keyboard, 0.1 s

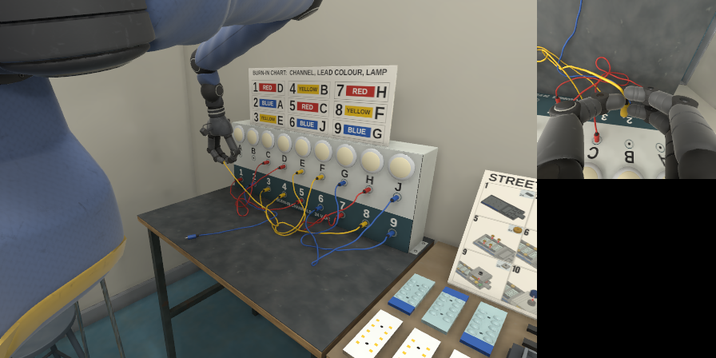R -162 323 1133, 12 99 10, -76 2 65, 0, tips 0 -13 159, 15 6 159, -15 12 161. Base. Camera 511, 0 33 94, 100 1 0

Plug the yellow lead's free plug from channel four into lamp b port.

> d13 f5 w21
